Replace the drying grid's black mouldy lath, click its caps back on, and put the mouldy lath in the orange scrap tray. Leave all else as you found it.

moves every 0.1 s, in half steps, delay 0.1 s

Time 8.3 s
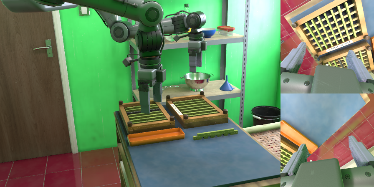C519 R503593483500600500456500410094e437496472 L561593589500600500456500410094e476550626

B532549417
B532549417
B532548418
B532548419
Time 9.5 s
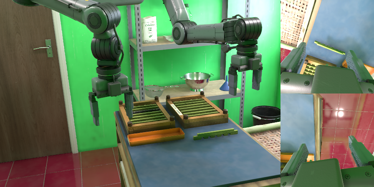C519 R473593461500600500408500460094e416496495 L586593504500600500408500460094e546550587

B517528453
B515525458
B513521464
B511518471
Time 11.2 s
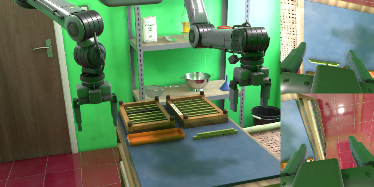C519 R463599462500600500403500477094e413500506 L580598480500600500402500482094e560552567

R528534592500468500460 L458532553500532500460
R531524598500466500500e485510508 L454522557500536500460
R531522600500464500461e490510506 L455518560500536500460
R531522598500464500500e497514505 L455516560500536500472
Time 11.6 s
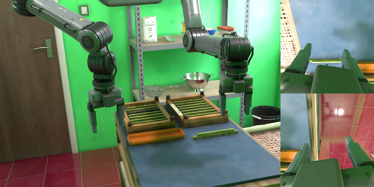C519 R469607480500600500410500455074e410504508 L572606491500600500400500505063e555558579

R531524600500466500500e504518505 L455516560500536500500
R531522598501466498500e512520504 L455516560502534501500
R531520598503464499500e519522503 L455516560502534501500
R531522598502464501500e528526503 L454516557500536500500
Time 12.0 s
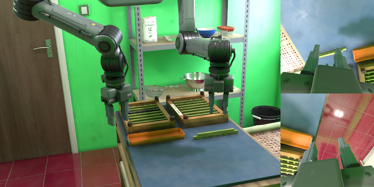C519 R475612502500600500426500433050e411508509 L561609504500600500405500532035e548562592

R533522599500466500500e535526503 L455516560500536500500
R532522601500466500500 L455516560500536500500
R531522598500464500500 L455516560500534500500
R531522598500464500500 L455516560502534501500
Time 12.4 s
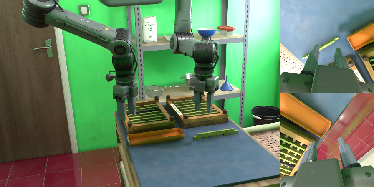C519 R482617525500600500446500416050e418514510 L551613517500600500417500556035e544564604

R531522598500466500500e555532511 L455516560502536501500
R531522600500466500500e562534515 L455516560500536500500
R531522598500466500500e567536520 L457516559500534500500
R532522601500464500500e569536523 L455518560502534501500
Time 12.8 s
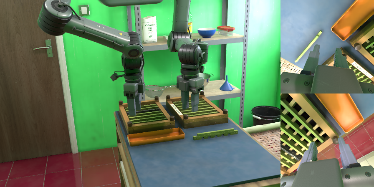C519 R489622546500600500471500404050e430522513 L541616530500600500436501577035e543564617

R530522597500464500500 L454518557502536501500
R529526590500466500500 L457522556500536500500
R526530579500466500500 L460526554500534500500
R518528555502466501500 L473526538499534502500
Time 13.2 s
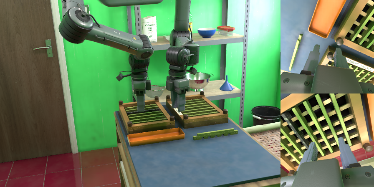C519 R495627568500600500498500400050e445530520 L531620543501600500459500591035e547563627

R510522528500468500500 L482522520501534503500
R504512509500480500500 L492512507502520501500
L496504503500506500500
hold
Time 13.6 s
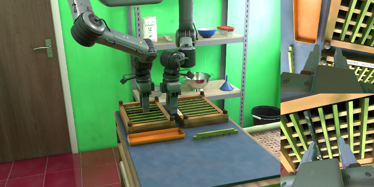C519 R498632576500600500520500402050e452533525 L526625549500600500480500598035e552563629

hold
hold
hold
R498510499e501498498 L499508497
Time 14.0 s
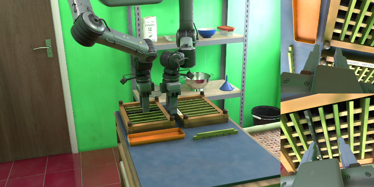C519 R498632576500600500520500402050e452533525 L526625549500600500480500598035e553563629

R496518498 L499518497
R499520497 L499528497
R500520500 L499534497
R500520500 L499530497
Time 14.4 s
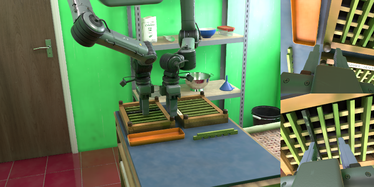C519 R498635576500600500519500402050e452534525 L526629549500600500480500598035e557563627

R500518500 L500522500
L501514503
L502504501
hold
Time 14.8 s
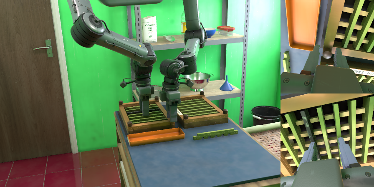C519 R498636576500600500520500402050e452534525 L526634548500600500480500598035e563563624

L501498503500500500465
hold
hold
hold
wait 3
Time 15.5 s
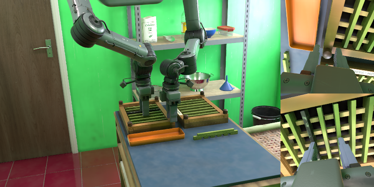C519 R498636576500600500520500402050e452534525 L526634548500600500480500598035e563563624

hold
hold
hold
hold
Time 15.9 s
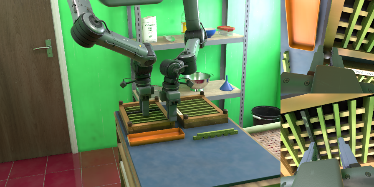C519 R498636576500600500520500402050e452534525 L526634548500600500480500598019e563563624

hold
L501490498
L501480498
L503470499
L506466497
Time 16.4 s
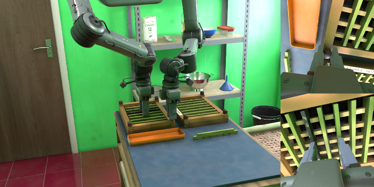C519 R498636576500600500520500402050e452534525 L526631548500600500480500598019e561563625

L525466491
L550472486
L572488479
L583510476
